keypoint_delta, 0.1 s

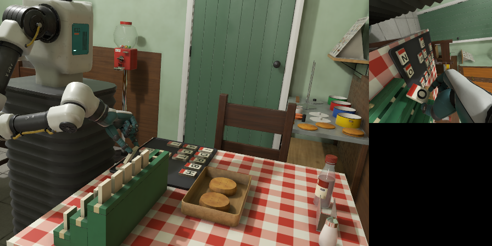R -131 364 919, 65 74 -17, 26 -1 96, 19, tips 17 22 124, 15 68 126, 7 45 63, -10 43 56, -22 42 51. Base. Camera 498, 2 29 96, 100 -7 0

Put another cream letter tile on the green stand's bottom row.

R473517482528470499521473470t501520495i503482495m500500500r500500500l500500500 B500500500
